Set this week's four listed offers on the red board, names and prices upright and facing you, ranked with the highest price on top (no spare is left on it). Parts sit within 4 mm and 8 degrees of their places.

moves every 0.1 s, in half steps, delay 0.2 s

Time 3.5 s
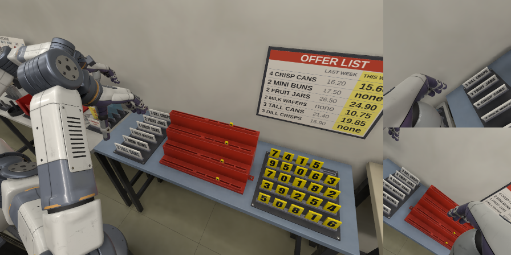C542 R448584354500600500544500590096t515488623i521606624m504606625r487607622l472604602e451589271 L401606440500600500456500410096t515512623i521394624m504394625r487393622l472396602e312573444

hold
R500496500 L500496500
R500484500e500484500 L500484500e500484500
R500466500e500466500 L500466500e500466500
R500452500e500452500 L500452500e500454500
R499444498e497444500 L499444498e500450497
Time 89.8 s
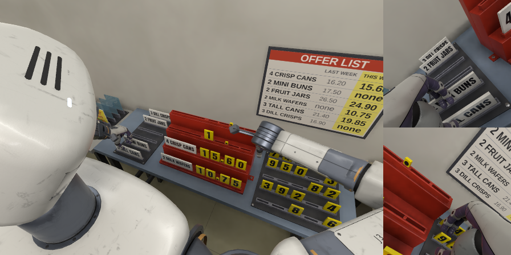C542 R559650377502600504545495589026t515526624i523567626m507568625r490540566l479539559e592585286 L408670415502600503456504410026t515474624i524433626m507433625r490460566l478461559e336584350

R562568539
R551562535500500500500
R534548524
R514534514
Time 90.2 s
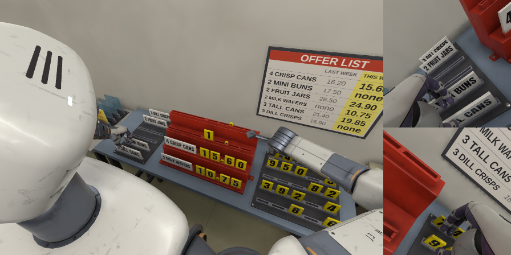C542 R574664385501600503544497590026t515526624i523567626m507568625r490540566l479539559e591591286 L408670415502600503456504410026t515474624i524433626m507433625r490460566l478461559e336584350

R504516505
hold
hold
hold
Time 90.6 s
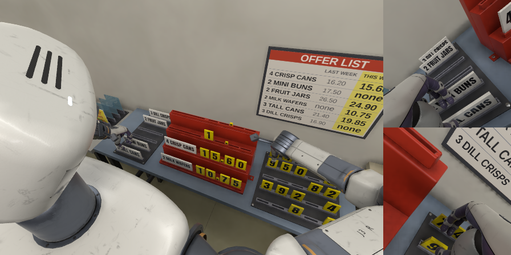C542 R577670387501600503544497590026t515526624i523567626m507568625r490540566l479539559e590594289 L408670415502600503456504410026t515474624i524433626m507433625r490460566l478461559e336584350

hold
hold
R498498501
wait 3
R500510500t500505500i500494500m500494500
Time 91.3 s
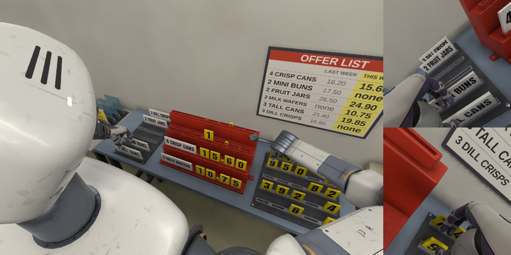C542 R577670387501600503544496590026t515526624i523567626m507568625r490540566l479539559e590594289 L408670415502600503456504410026t515474624i524433626m507433625r490460566l478461559e336584350

R500518500
R500526500t500505500i500494500
R500528500t500504500i500493500m500494500
R500524497t500504500i500494500m500494500
R502514499t500504500i500493500m500494500
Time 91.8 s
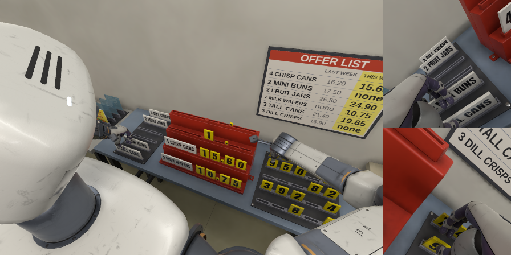C542 R577673387501600503544496590016t515531624i523562626m507562626r490540566l479539559e590596290 L408670415502600503456504410026t515474624i524433626m507433625r490460566l478461559e336584350

Rt500505500i500493500m500494500
Rt500505500m500494500
Rt500503500
Rt500505498i499496498m499498498r500500499
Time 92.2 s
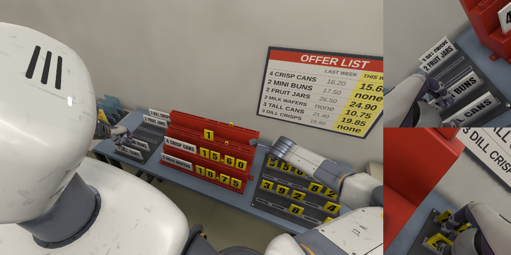C542 R577677387501600503544496590005t515535625i524555626m507555626r490540566l479539559e589597290 L408670415502600503456504410026t515474624i524433626m507433625r490460566l478461559e336584350

R500502500t500507497i499496498r500500497l500500497
R500500500
R500490500r500500497
R500474500m500498499r500500497l501500498e504480499
